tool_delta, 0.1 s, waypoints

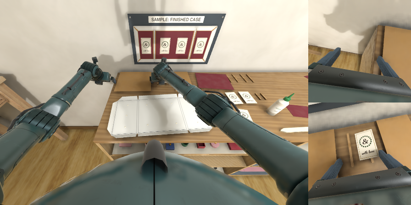R 49 465 609, 8 78 62, 100 -10 -1, 110. L -319 461 605, -9 79 61, 99 11 0, 110. Base. Head 0 48. Camera 487, 0 74 67, 100 0 0

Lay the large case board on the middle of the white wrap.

R500488499500500500500 L500511500499500499500 B500500500 E500500
